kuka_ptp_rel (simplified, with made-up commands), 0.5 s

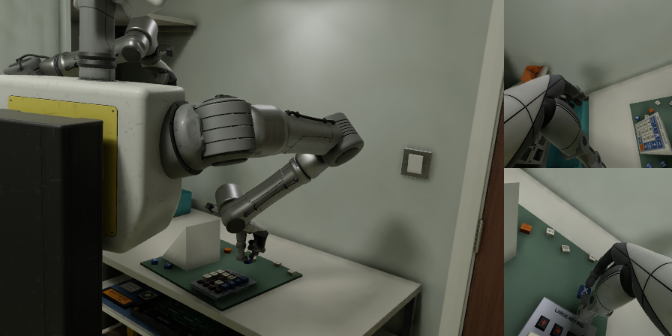R joints 80 41 -118 114 32 -75 140, 595 -135 66, 1 0 -100, 91 -42 1, 4, tips 17 36 122, 19 66 124, 7 47 70, -11 44 62. L joints 80 60 -46 128 72 -102 79, 591 159 494, 0 0 -100, -100 0 0, 104, tips 9 10 133, 25 -112 135, 6 -113 135, -11 -113 131. Torso joints 826. Base. Camera -667 -537 621, 93 30 -20, 32 -94 7

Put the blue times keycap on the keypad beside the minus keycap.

R: PTP_REL {A1 -2.43, A2 -1.84, A3 -0.34, A4 5.61, A5 -0.78, A6 -7.89, A7 7.34}
R: GRIP(0.0)
R: SET_middle({middle_x 0.0, middle_y 1.0, middle_z -0.5})
R: SET_ring({ring_x 0.0, ring_y 0.9, ring_z -0.3})
L: PTP_REL {A1 0.10, A2 -0.02, A3 0.00, A4 -0.15, A5 0.07, A6 -0.01, A7 -0.09}
SET_torso({t1 -1.0})
